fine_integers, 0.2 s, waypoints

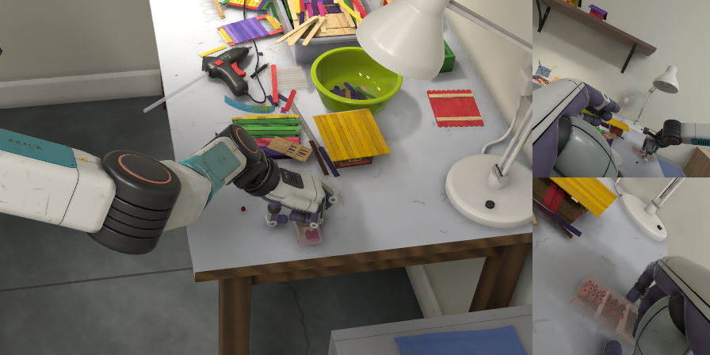R 612 -452 1, 8 -8 -99, 69 -72 11, 25, tips 16 18 106, 16 79 105, 6 36 86, -8 31 77, -18 32 68. L 393 64 221, -12 -96 -25, -92 20 -33, 93, tips 15 10 122, 21 -103 119, 4 -105 123, -13 -106 119, -28 -102 98. Camera -284 -943 1097, 60 38 -70, 57 -82 4
61165,-45204,142,28201,11318,651,2470,1583,1773,10641,1619,7859,10493,589,3628,8605,-838,3088,7698,-1778,3211,6773,39310,6395,22076,10580,-17223,12169,9310,1497,975,12201,2128,-10340,11906,397,-10490,12290,-1256,-10562,11937,-2836,-10150,9842

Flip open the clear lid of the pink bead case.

60079,-44104,-8,28200,11316,630,2588,1683,1573,10641,1596,7829,10482,582,3651,8638,-833,3129,7797,-1768,3249,7093,39308,6384,22080,10586,-17227,12169,9310,1497,975,12201,2128,-10339,11906,397,-10490,12291,-1256,-10562,11937,-2836,-10150,9842
